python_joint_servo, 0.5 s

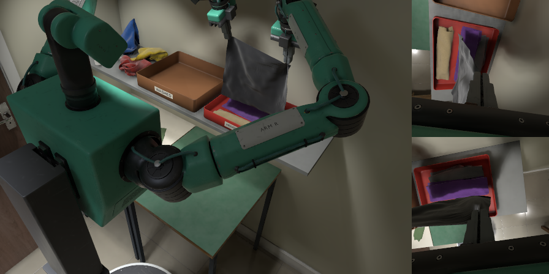R joints 118 42 -92 88 -82 95 -134, 659 -251 1493, 29 1 -96, 1 -100 -1, 2. L joints 132 12 -115 76 -60 73 -32, 669 -4 1501, 34 -10 -94, 94 4 34, 2. Torso joints 873. Base. Camera -263 -590 1960, 61 44 -66, 60 -80 3
right.servo_j([2.064, 0.731, -1.612, 1.531, -1.426, 1.658, -2.343])
right.gripper.move(0.002)
left.servo_j([2.310, 0.204, -2.000, 1.334, -1.053, 1.267, -0.551])
left.gripper.move(0.002)
torso.move(0.873)
base.move(0.000, 0.000, 0.000)

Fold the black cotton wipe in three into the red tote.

right.servo_j([2.001, 0.639, -1.644, 1.331, -1.488, 1.567, -2.457])
right.gripper.move(0.000)
left.servo_j([2.195, 0.126, -2.018, 1.109, -1.105, 1.244, -0.665])
left.gripper.move(0.000)
